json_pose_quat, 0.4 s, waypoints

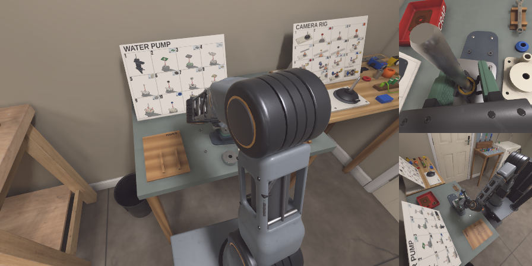R 477 -106 113, 27 -82 -50, -95 -31 0, 39. Base. Head -14 49. Camera 16 147 590, 64 -16 -75, -25 -97 0
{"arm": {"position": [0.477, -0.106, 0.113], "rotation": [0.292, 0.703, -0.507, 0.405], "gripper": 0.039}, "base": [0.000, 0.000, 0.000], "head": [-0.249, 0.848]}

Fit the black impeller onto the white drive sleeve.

{"arm": {"position": [0.477, -0.107, 0.099], "rotation": [0.294, 0.705, -0.505, 0.403], "gripper": 0.029}}
